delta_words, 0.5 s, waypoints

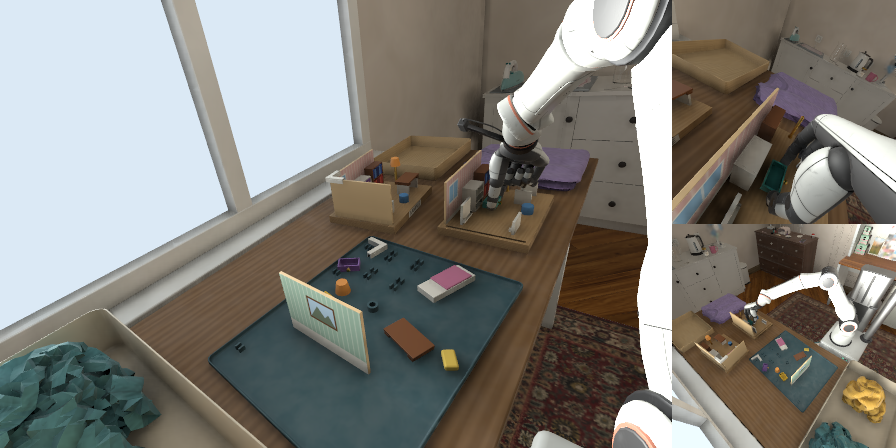R 359 427 830, -16 98 12, 61 1 79, 27, tips 22 34 176, 21 101 178, 9 64 89, -14 60 80, -31 59 72. Base. Camera 486, -7 47 88, 99 14 0

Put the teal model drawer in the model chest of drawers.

R down 5 tipaway 0 close 15t499510498i501489498m500500500r500500500l501499500 B500500500
